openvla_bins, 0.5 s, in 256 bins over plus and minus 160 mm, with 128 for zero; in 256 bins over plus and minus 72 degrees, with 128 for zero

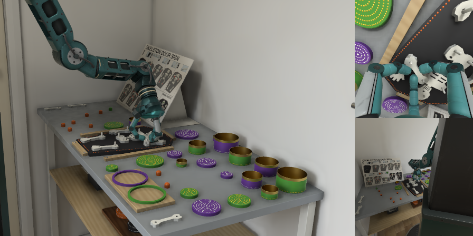R -98 79 1633, -4 95 30, -55 -27 79, 17, tips 0 -15 136, 18 11 136, -12 7 136. Base. Camera 593, 4 -95 -30

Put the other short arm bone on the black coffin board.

130 87 115 129 112 123 48 128 127 128 128 128 128 127 129 128 128 128 128
